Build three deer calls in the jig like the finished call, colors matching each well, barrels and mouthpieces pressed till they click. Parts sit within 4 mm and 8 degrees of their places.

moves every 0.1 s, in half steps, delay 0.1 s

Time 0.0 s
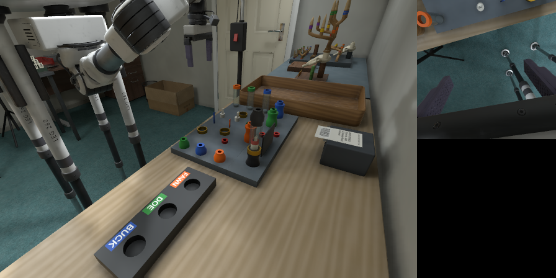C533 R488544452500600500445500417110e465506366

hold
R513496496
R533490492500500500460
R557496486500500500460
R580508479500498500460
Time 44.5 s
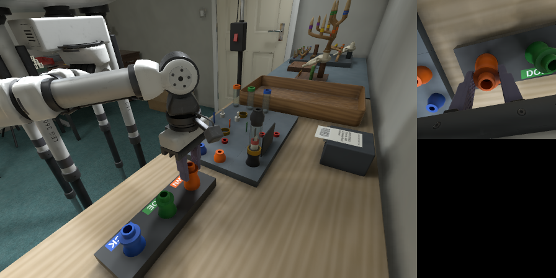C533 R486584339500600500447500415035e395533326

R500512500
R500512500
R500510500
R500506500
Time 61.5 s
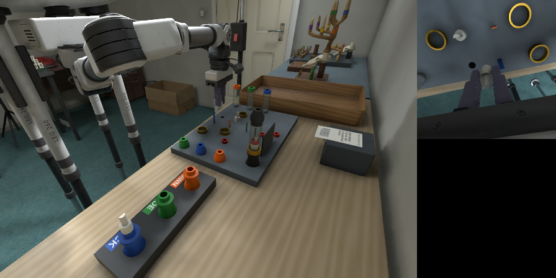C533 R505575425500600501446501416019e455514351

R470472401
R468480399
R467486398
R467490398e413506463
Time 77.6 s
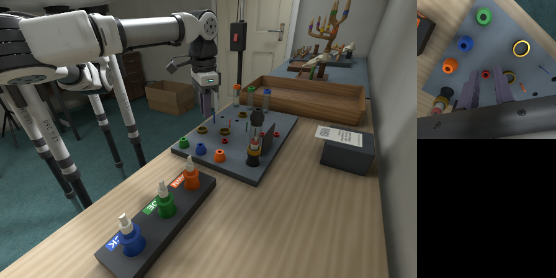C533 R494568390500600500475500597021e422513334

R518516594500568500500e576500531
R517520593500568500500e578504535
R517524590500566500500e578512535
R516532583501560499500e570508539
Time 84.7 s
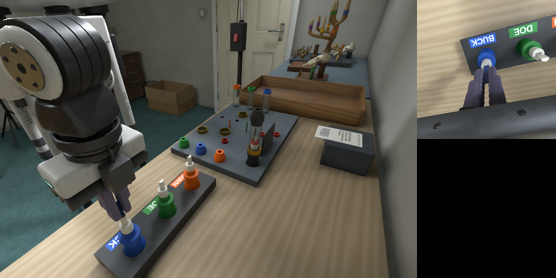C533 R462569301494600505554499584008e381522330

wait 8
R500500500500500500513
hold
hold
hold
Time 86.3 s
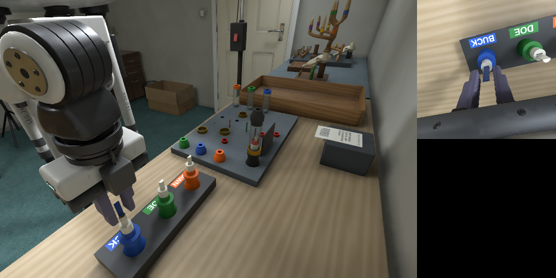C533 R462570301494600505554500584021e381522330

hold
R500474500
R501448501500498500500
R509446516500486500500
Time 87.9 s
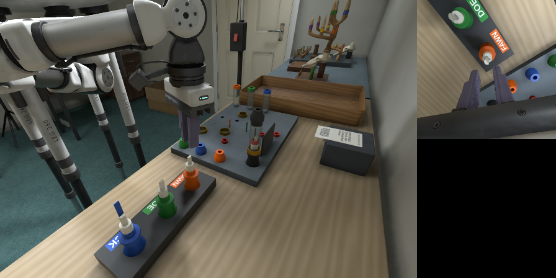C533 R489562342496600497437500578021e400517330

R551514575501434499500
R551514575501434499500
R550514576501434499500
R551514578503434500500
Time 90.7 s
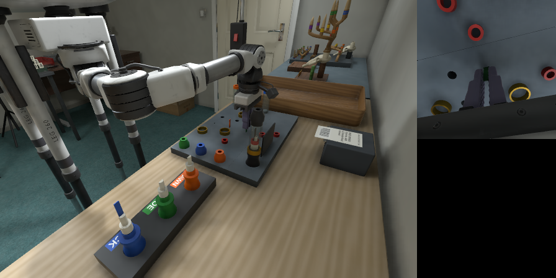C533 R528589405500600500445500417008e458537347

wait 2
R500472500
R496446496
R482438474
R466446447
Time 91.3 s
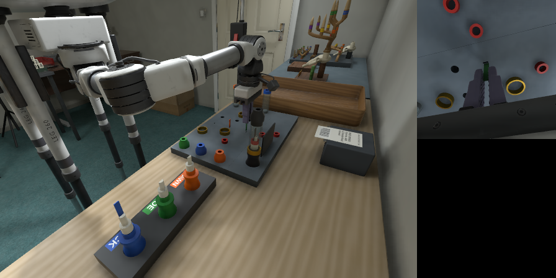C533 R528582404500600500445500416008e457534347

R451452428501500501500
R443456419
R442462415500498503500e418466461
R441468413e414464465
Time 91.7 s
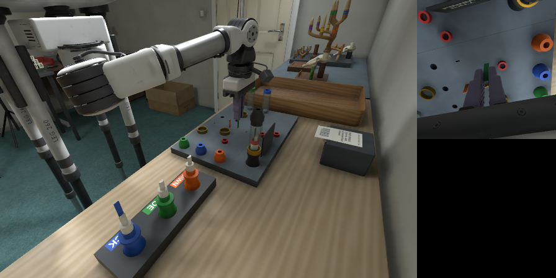C533 R517572388500600501445501416008e445529339

R441470413e414478467
R442470412503500503500e415474474
R441472411e414464483
R441472411e417474486
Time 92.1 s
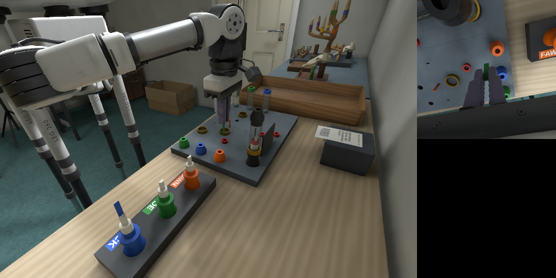C533 R505565369498600502446501416008e426523332

R439472412500498503500
R439472412
R441474411e431494495
R441476411501500501500e429472505
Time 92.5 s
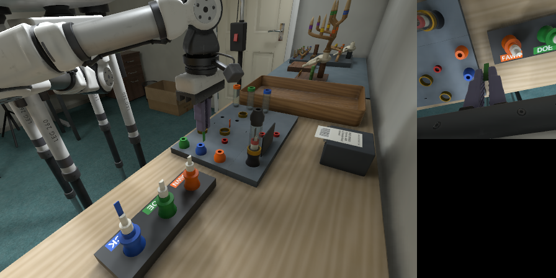C533 R492559350497600502447500415008e409519329

R439478412e434472508
R439484412500498503500e443488506
R442494415
R450506424
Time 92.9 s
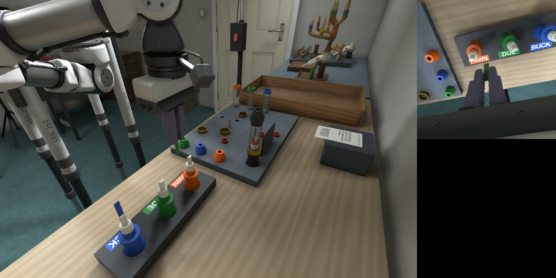C533 R480555330496600503447500415008e394516330

R466522447
R480532472501500501500
R493524490
hold
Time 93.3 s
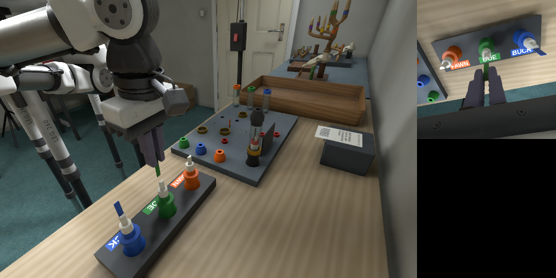C533 R473560321495600504447501415008e388519330

hold
hold
R500510500
R501520499
R503528497
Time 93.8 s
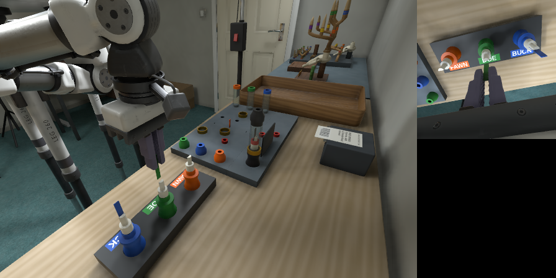C533 R474561321495600503447500415008e387520329

R503528497
R501518499
hold
R500502500
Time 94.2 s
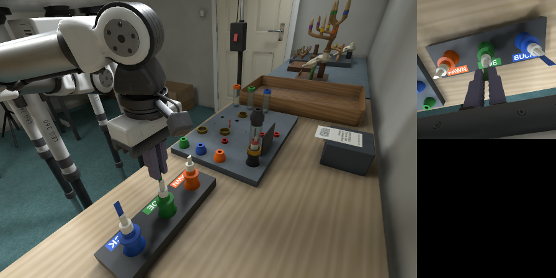C533 R474566320495600503447500415008e387523329

hold
hold
hold
R500502500
R500504500
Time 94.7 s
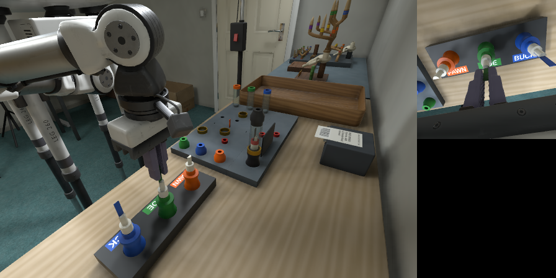C533 R474566320495600503447500415008e387523329

R500508500
R500510500
R500510500
R500510500
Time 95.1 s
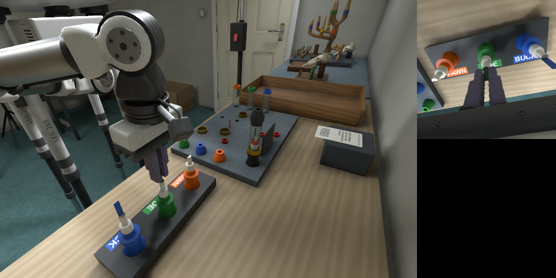C533 R474568320495600503447500415008e387524329

R500510500
hold
R500502500
R500500500
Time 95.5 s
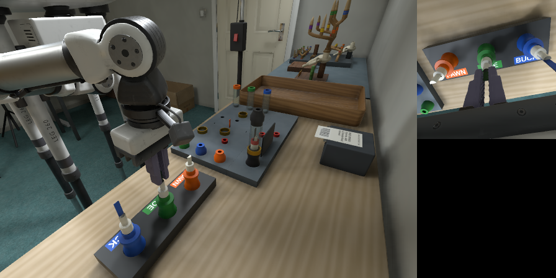C533 R474570320495600503447500415008e387525328

hold
hold
hold
hold
hold
R500500500500500500513
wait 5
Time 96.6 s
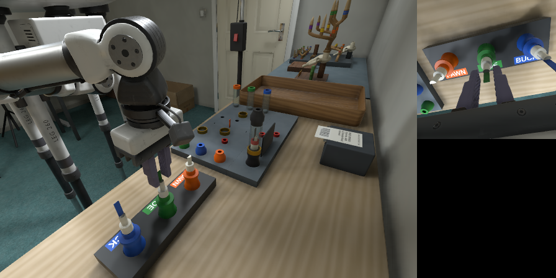C533 R474570320495600503447500415021e387525328

hold
hold
R500474500
R501450504
R511452527
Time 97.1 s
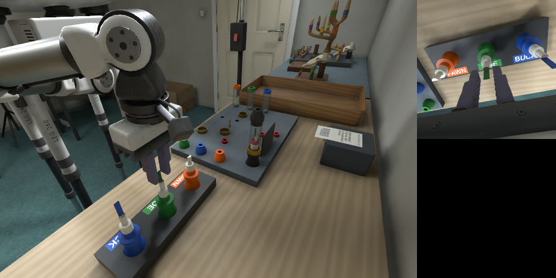C533 R474566320495600503447500415021e387524329

R523470552499502499500
R536488575
R542500591
R545508600499500499500
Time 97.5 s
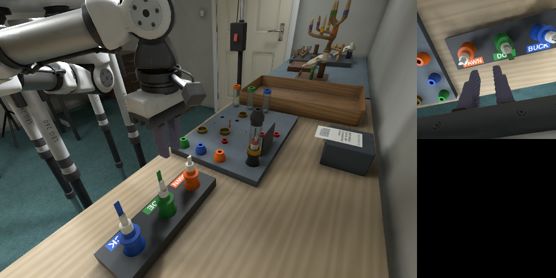C533 R480560333496600502447500415021e391519329

R546512601499502499500
R545516600
R546520599
R545520600500502497500e563490507
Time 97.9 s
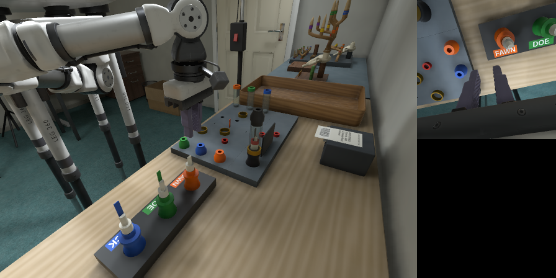C533 R489563355496600501446499416021e402517330

R545520600e567488512
R545520600
R546520599500500497500
R546520599
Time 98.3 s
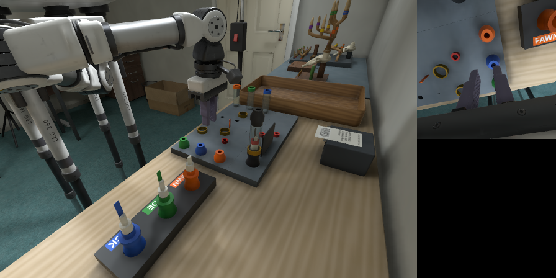C533 R498568376498600501445500416021e417515332

R543522598499502499500
R543526598499502499500
R545528597500502497500
R542534591
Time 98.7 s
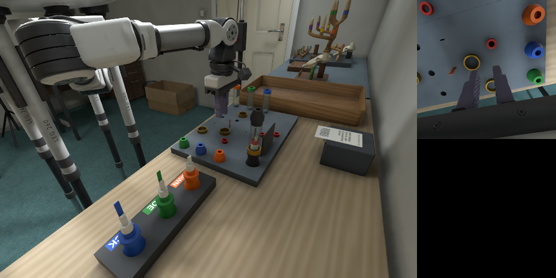C533 R507573398499600500444499417021e435515338

R538538584
R525542558499500499500
R514540530
R507526510
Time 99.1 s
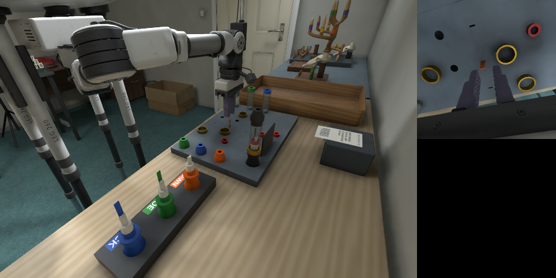C533 R514581413499600499444499417021e451517347

hold
R500500500
hold
R500504500
R500522500
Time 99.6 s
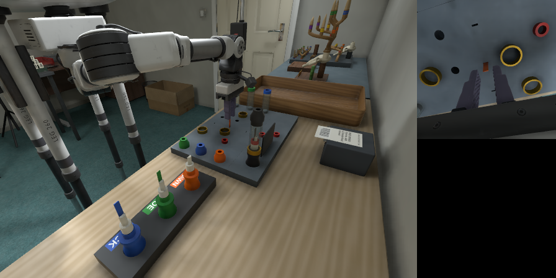C533 R514584414500600500444500417021e452518347

R501538501
R501530501
hold
hold
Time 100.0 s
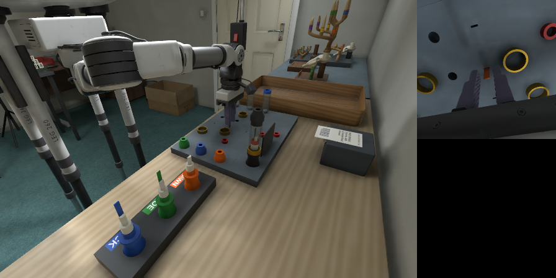C533 R514589414500600500444500417021e453521347

R499500499501500499487
hold
R500502500
hold
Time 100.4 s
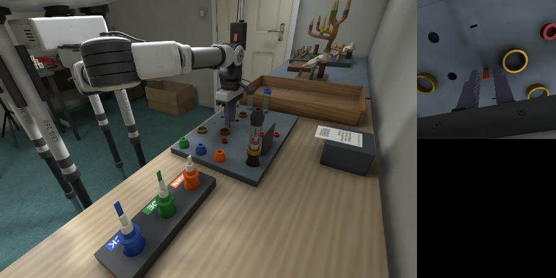C533 R514589414500600500444500417021e453521347

hold
hold
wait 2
R500472500
R499442496
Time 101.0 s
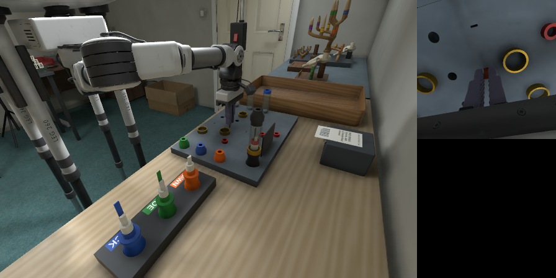C533 R514589414500600500444500417008e453521347

R489430470
R477434442500500503500
R466444420
R462454410501500501500e420482462
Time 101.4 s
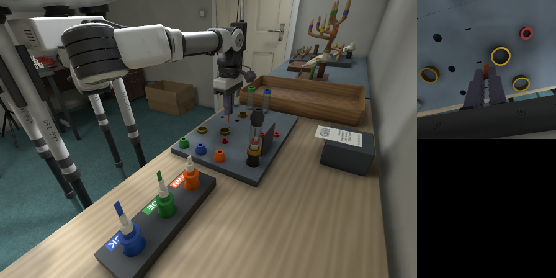C533 R512576408500600500444500417008e446516344

R460462402503498503500
R458466400
R460470399
R458472400500500503500
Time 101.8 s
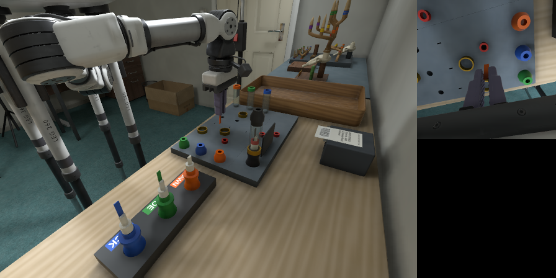C533 R504567387499600502445501417008e429514336

R458472400501498504500
R460474399
R460476399
R460476399501500501500
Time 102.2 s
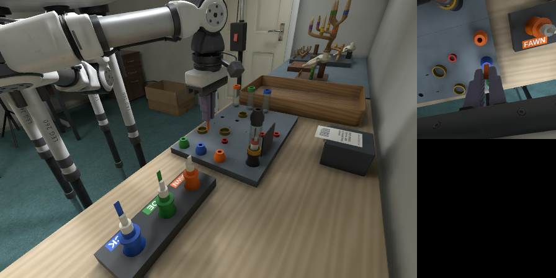C533 R496561365497600503445501416008e413515331

R461482403e448500496
R463492412500498503500
R472508436500498503500
R485520462
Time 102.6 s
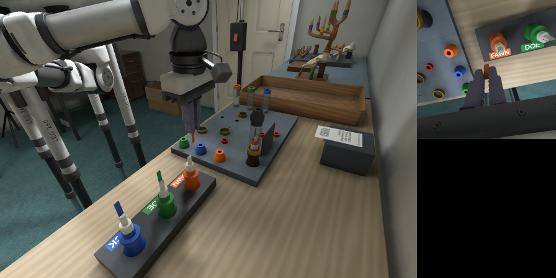C533 R487558344496600504446501416008e401516330

R494516484
R499506496
hold
hold
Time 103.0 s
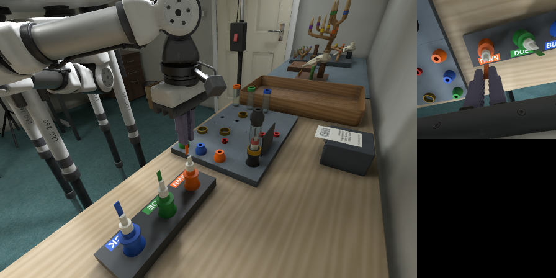C533 R485560339495600504446501416008e399518329

R501510499
R501520499499500499500
R501528499
R501528499
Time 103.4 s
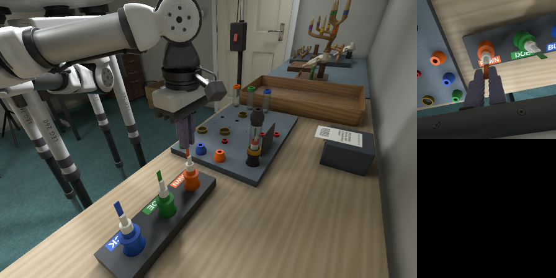C533 R486563339496600503446500416008e399519329

R501520499
hold
hold
hold
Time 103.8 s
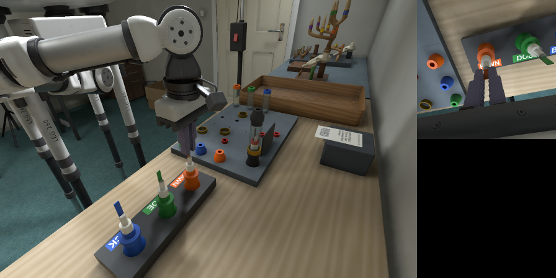C533 R486567339496600503446500416008e398521328

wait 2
R501502501
R501506501
R500510500
R500500500
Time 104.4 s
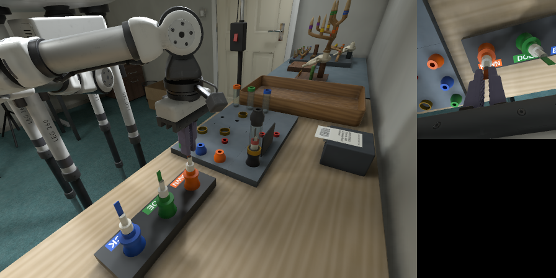C533 R486567339496600503446500416008e399521328

hold
hold
hold
hold
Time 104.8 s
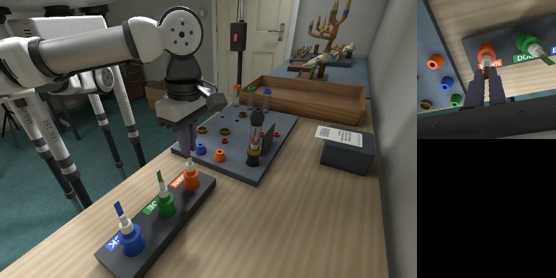C533 R486567339496600503446500416008e399521328

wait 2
R500498500
R500496500
R500494500
hold
R500502500
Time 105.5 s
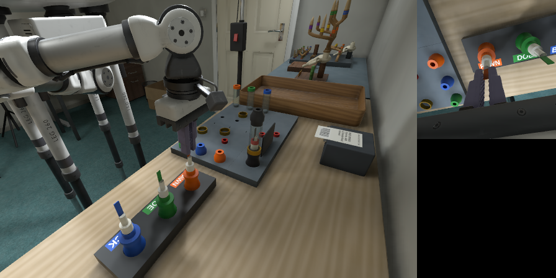C533 R486566339496600503446500416008e399521328

R500506500
R500510500
R500510500
R500500500
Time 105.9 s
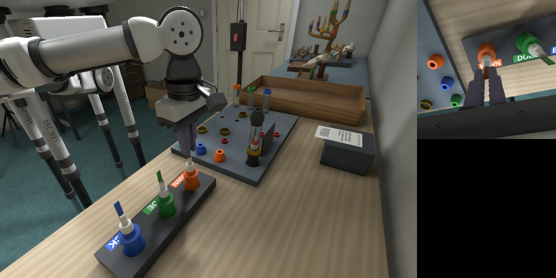C533 R486567339496600503446500416008e399521328

hold
hold
hold
hold
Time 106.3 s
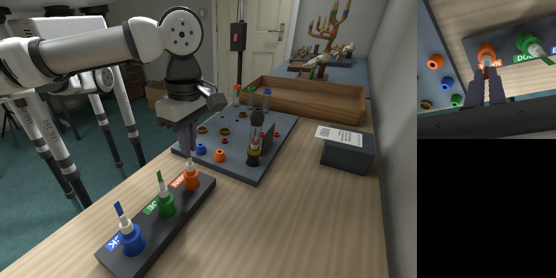C533 R486567339496600503446500416008e399521328

hold
R497490500
R497480500
R497468500
R497464500
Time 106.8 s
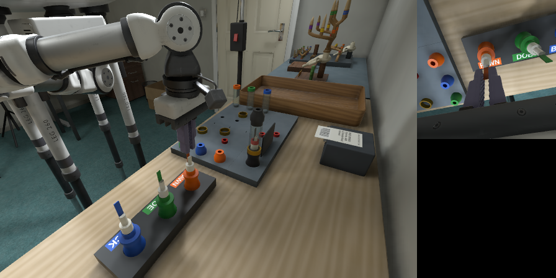C533 R486565339496600503446500416008e398521329

R500476500
R500492500
hold
hold
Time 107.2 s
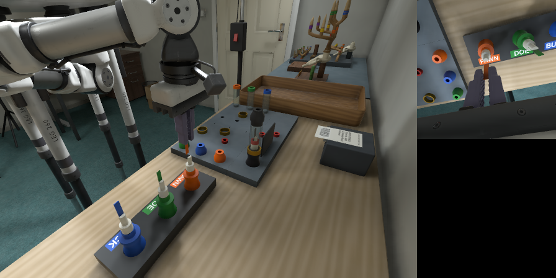C533 R485560339496600503446500416008e399518329

R500510500
R501522499
R503530497
R504530499
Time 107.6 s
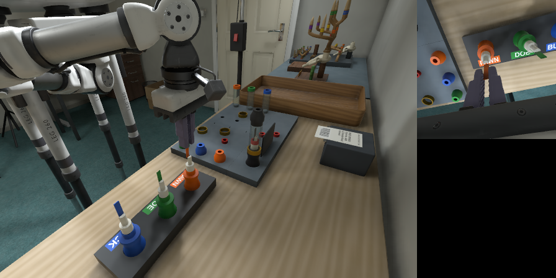C533 R486563339496600503446500416008e398519329

R503520500
hold
hold
hold
